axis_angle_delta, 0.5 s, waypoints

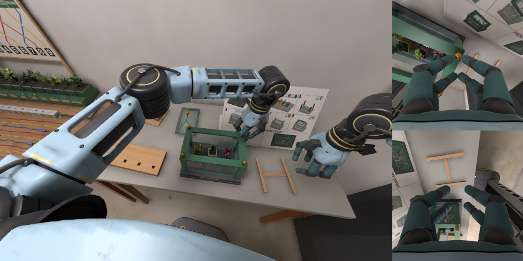R 385 -259 220, 0 0 -100, -99 -12 0, 24, tips 19 -20 131, 19 20 131, -19 20 131, -19 -19 131. L 481 -87 194, 0 0 -100, 51 -86 0, 13, tips 18 15 130, 19 -14 131, -19 -8 128, -19 8 128. Base. Head 15 53. Camera 126 17 635, 58 16 -80, 26 -97 0

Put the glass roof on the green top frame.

right position: 0.0 0.0 0.0; rotation: -1.00 0.00 0.07 0.1; gripper: 2.5; thumb: 0.0 0.0 0.0; index: 0.0 0.1 0.0; middle: 0.0 0.0 0.0; ring: 0.0 0.0 0.0
left position: 4.0 8.3 2.2; rotation: 0.02 0.00 -1.00 22.9; gripper: 3.4; thumb: 0.0 1.1 0.1; index: 0.0 -1.1 0.0; middle: 0.0 -1.7 0.3; ring: 0.0 1.7 0.3
base: 0.0 0.0 0.0
